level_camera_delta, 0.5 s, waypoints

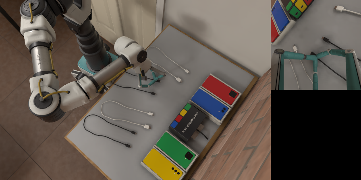R 50 952 409, 45 88 -14, -84 47 26, 0, tips 0 -2 164, 8 2 166, -8 2 166. Camera 955, -6 93 36, 100 6 0

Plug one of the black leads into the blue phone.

R584473473500528499500t500504498i490496495m510496494
